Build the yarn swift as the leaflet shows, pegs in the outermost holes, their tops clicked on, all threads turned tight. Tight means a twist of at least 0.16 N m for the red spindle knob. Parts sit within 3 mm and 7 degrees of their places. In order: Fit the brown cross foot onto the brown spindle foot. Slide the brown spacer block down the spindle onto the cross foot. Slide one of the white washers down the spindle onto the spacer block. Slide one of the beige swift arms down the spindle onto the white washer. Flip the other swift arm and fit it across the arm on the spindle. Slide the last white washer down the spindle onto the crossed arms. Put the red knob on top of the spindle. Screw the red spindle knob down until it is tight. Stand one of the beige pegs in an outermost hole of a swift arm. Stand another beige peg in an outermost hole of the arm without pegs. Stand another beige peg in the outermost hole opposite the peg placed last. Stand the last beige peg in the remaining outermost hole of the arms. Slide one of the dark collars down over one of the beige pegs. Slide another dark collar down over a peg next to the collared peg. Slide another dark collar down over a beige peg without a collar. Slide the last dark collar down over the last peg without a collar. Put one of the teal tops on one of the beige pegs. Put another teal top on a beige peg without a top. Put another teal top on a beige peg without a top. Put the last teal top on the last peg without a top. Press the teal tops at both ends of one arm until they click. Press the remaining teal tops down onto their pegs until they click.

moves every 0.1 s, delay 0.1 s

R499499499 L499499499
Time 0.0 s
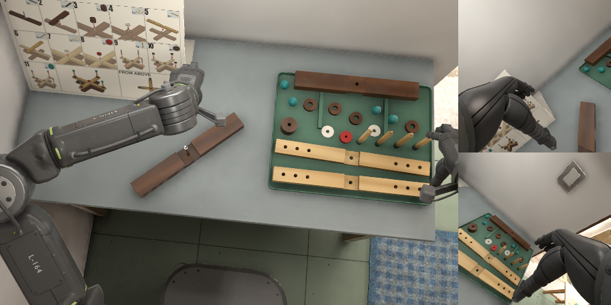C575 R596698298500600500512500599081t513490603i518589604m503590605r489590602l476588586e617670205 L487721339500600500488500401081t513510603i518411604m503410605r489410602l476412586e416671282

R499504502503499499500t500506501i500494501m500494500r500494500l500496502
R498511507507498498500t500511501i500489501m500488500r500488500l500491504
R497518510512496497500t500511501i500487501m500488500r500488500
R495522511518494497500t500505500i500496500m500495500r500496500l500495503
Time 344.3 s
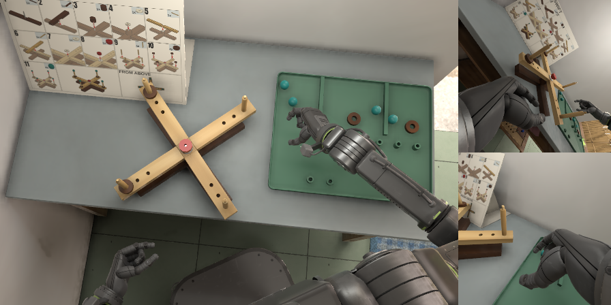C575 R544754332453588500500500600031t513509605i513569605m505537562r492534555l482533550e613699253 L461756261591499540536459416008t512475605i513446606m506463562r492467555l482467550e432708161

R572517521500523499500
R572517521500523499500
R571519521500522499500
R568520520500521499500e496505497
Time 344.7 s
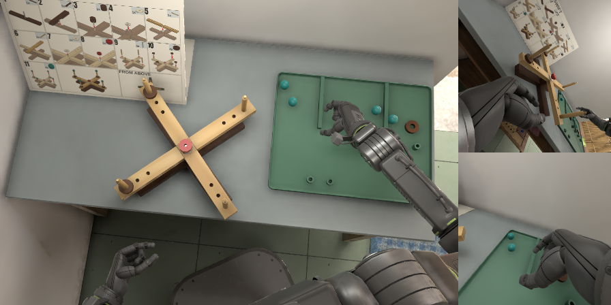C575 R566759339454588511523500597031t513509605i513569605m505537562r492534555l482533550e615698248 L461756261591499540536459416008t512475605i513446606m506463562r492467555l482467550e432708161

R555521516501518499500e494507500
R540521511501513499500e493509501
R523516506
R511510502500504499500
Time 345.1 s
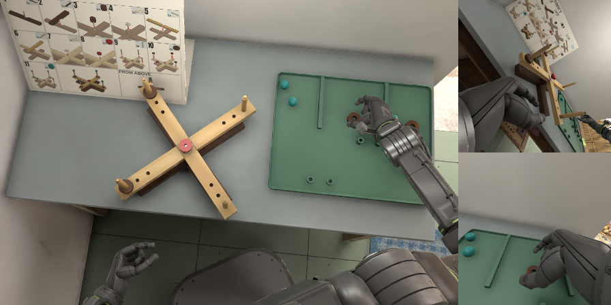C575 R584766345457588520542500591031t513509605i513569605m505537562r492534555l482533550e614699248 L461756261591499540536459416008t512475605i513446606m506463562r492467555l482467550e432708161

hold
hold
hold
hold
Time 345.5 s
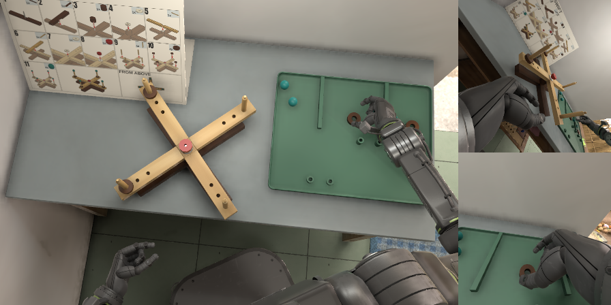C575 R587768345458588521545500590031t513509605i513569605m505537562r492534555l482533550e612701248 L461756261591499540536459416008t512475605i513446606m506463562r492467555l482467550e432708161

hold
hold
R499500500
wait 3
R499506499
R499513499500500501500
R499520499
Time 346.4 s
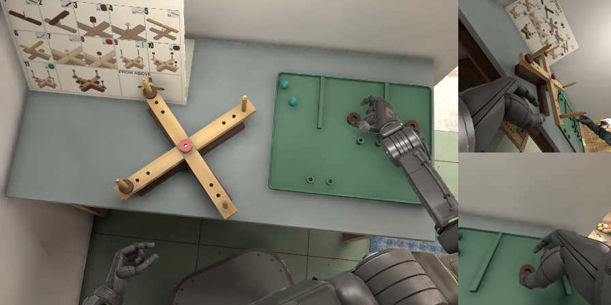C575 R586769346459589521545500589031t513509605i513569605m505537562r492534555l482533550e612701248 L461756261591499540536459416008t512475605i513446606m506463562r492467555l482467550e432708161

R499524499
R499522500
R499518500
R500511500
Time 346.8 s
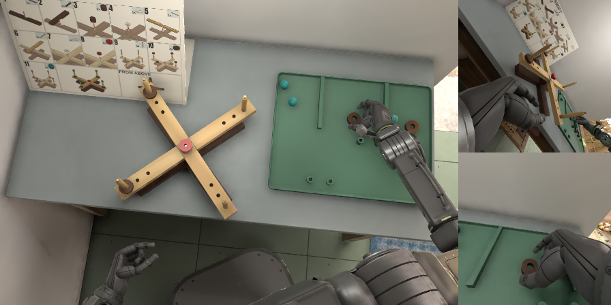C575 R586775346458588521545500590031t513509605i513569605m505537562r492534555l482533550e609704250 L461756261591499540536459416008t512475605i513446606m506463562r492467555l482467550e432708161

hold
R500502499
hold
hold
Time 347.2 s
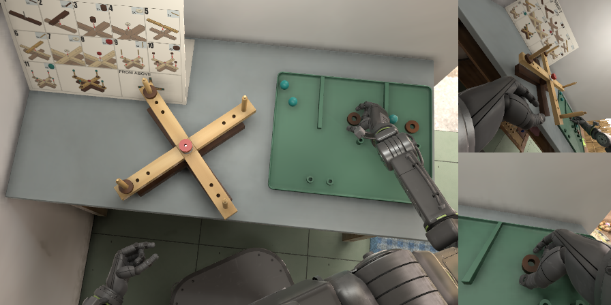C575 R586778346458588521545500589031t513509605i513569605m505537562r492534555l482533550e608705251 L461756261591499540536459416008t512475605i513446606m506463562r492467555l482467550e432708161

Rt500503500i500497500
Rt500505500i500495500
Ri500495500
Rt500504500i500495500
Rt500504500i500495500
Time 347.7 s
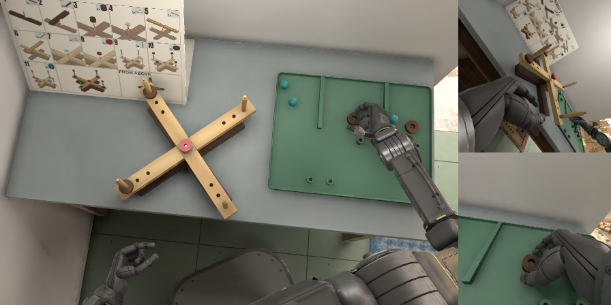C575 R586778346458588521545500589024t513513605i513564606m505537562r492534555l482533550e608705251 L461756261591499540536459416008t512475605i513446606m506463562r492467555l482467550e432708161

Rt500504500i500494500
Rt500505500i500494500
Rt499505500i500494500
Rt499503499i500496499
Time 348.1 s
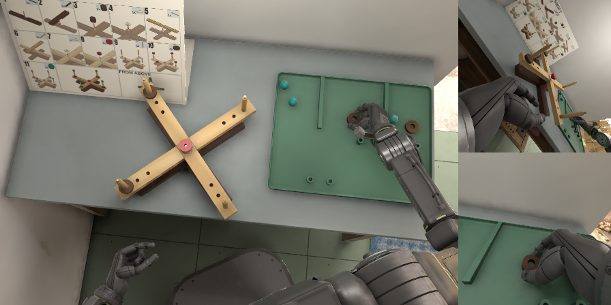C575 R586778346458588521545500589018t513517605i513559606m506537562r492534555l482533550e608705251 L461756261591499540536459416008t512475605i513446606m506463562r492467555l482467550e432708161

Rt500510498i501490497m500500499r500500499l500500499
Rt501517496i502484495m500500497r500500497l500500498
Rt502519495i503483494l501500498
R499498499t502520495i503482495m500500497l501500498
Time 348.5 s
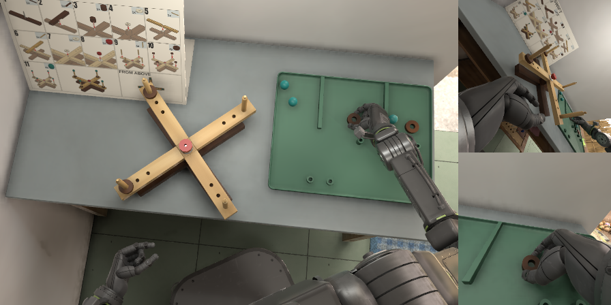C575 R586778346458588521545500589016t513518605i512557605m506537560r492534553l482533549e608705251 L461756261591499540536459416008t512475605i513446606m506463562r492467555l482467550e432708161

R498490500m500500497r500500498l501500498
R495480500500499500500r500500498l500500498
R483468500500495500500i502482494m500500497r500500498l500500498
R468461500500491500500
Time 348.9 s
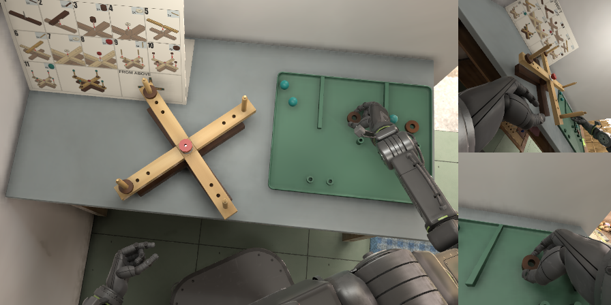C575 R585775346458588521544500590016t513519605i513557606m506537557r492533551l483533546e609704250 L461756261591499540536459416008t512475605i513446606m506463562r492467555l482467550e432708161

R454457501500487500500m500500498r500500498l500500498
R445457501500485500500m500500498
R440458501500483500500
R438459501500482501500m500501498r499501499l500501499e506488524
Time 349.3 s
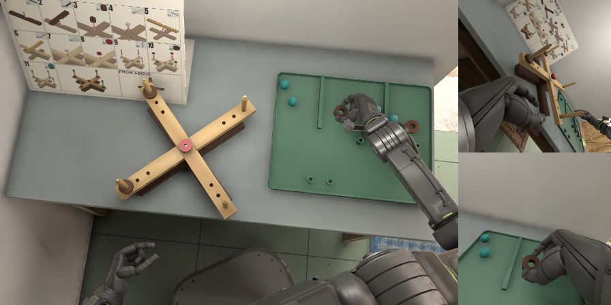C575 R572762346456588515533500594016t513518605i512557605m506537554r492533549l482533544e612701251 L461756261591499540536459416008t512475605i513446606m506463562r492467555l482467550e432708161

R437461501500482501500e503489528
R437461501500482501500
R437461501500482501500
R437460501500481500500t501519495r500501499l500501499
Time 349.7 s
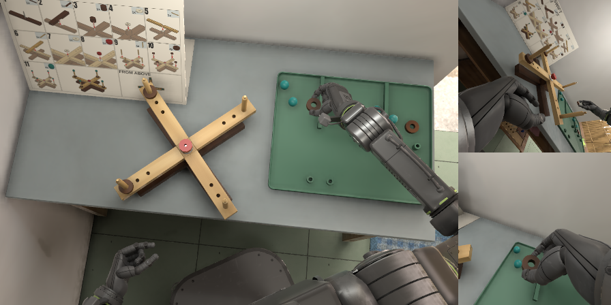C575 R553750346453588507515500599016t513518605i512557605m506538552r491534548l482534543e612699258 L461756261591499540536459416008t512475605i513446606m506463562r492467555l482467550e432708161

R436460501500481500500
R436460501500481500500
R435462502500482501500
R436468502500482501500
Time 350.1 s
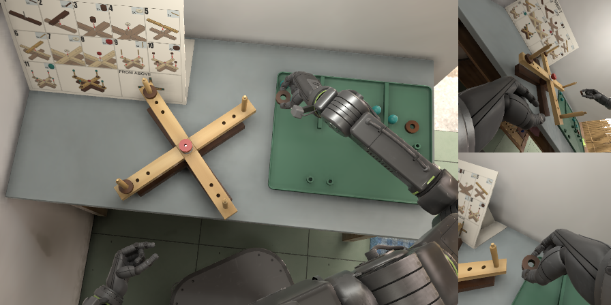C575 R533739347453588498496500600016t513518605i512557605m506538552r491535547l482535543e609698269 L461756261591499540536459416008t512475605i513446606m506463562r492467555l482467550e432708161

R444485501500484501500
R455502501500487501500
R471515500500491501500
R485519500
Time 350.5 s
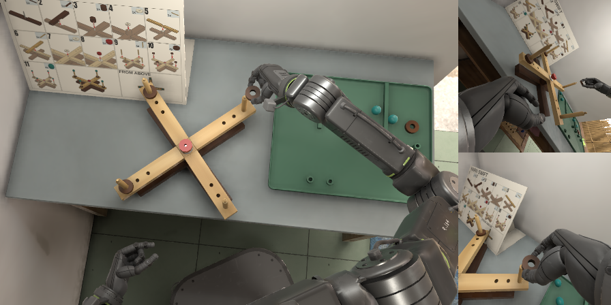C575 R516735347454588490480500598016t513518605i512557605m506538552r491535547l482535543e600701279 L461756261591499540536459416008t512475605i513446606m506463562r492467555l482467550e432708161

R494515499
hold
hold
hold
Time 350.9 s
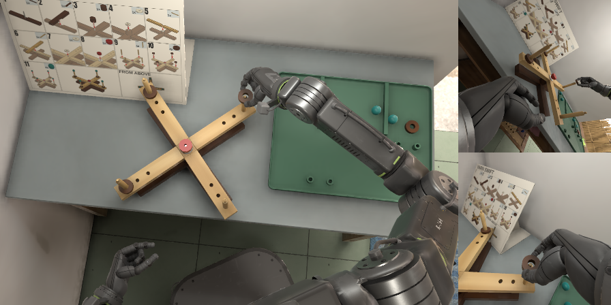C575 R514739347454588489477500597016t513518605i512557605m506538552r491535547l482535543e597703279 L461756261591499540536459416008t512475605i513446606m506463562r492467555l482467550e432708161

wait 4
R501499498
hold
hold
hold
R500504499
R500510499
